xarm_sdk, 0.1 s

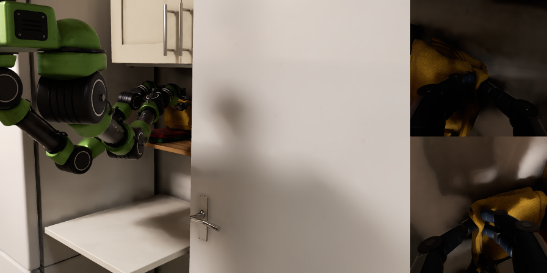R 869 216 1340, 92 25 -31, -31 -4 -95, 1, tips 0 -9 145, 12 10 146, -12 9 147. L 868 331 1347, 95 8 -31, 29 16 94, 1, tips 0 8 145, 12 -11 146, -12 -9 147. Camera -379 -1027 1492, 73 66 -17, 67 -74 2
right.set_servo_cartesian([869.1, 216.3, 1340.1, -108.2, 2.7, -75.4])
right.set_gripper_position(9)
right.move_thumb(0.0, -8.7, 144.8)
right.move_index(11.5, 10.2, 145.9)
right.move_middle(-11.5, 9.3, 146.7)
left.set_servo_cartesian([868.4, 330.5, 1346.5, 108.1, 7.6, 97.2])
left.set_gripper_position(9)
left.move_thumb(0.0, 8.2, 145.2)
left.move_index(11.5, -11.2, 146.0)
left.move_middle(-11.5, -9.2, 147.0)

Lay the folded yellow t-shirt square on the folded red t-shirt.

right.set_servo_cartesian([843.1, 216.3, 1337.6, -110.1, 3.2, -75.3])
right.set_gripper_position(0)
right.move_thumb(0.0, 1.8, 140.0)
right.move_index(11.5, 3.2, 143.1)
right.move_middle(-11.5, -0.6, 142.5)
left.set_servo_cartesian([843.6, 331.3, 1343.2, 110.0, 7.6, 98.2])
left.set_gripper_position(1)
left.move_thumb(0.0, -2.8, 140.3)
left.move_index(11.5, -3.5, 143.1)
left.move_middle(-11.5, 0.8, 142.9)
